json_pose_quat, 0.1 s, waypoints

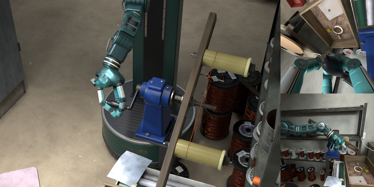R 751 86 945, 55 38 -74, -56 83 1, 0, tips 0 -7 152, 8 5 153, -8 5 151. Camera 1820 478 2075, -71 -21 -67, -29 96 1
{"arm": {"position": [0.751, 0.086, 0.945], "rotation": [0.344, -0.273, 0.892, 0.111], "gripper": 0.000, "thumb": [0.000, -0.007, 0.152], "index": [0.008, 0.005, 0.153], "middle": [-0.008, 0.005, 0.151]}}

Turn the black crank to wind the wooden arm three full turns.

{"arm": {"position": [0.736, 0.087, 1.018], "rotation": [0.340, -0.271, 0.893, 0.113], "thumb": [0.000, -0.002, 0.150], "index": [0.003, 0.001, 0.150], "middle": [-0.006, 0.003, 0.150]}}
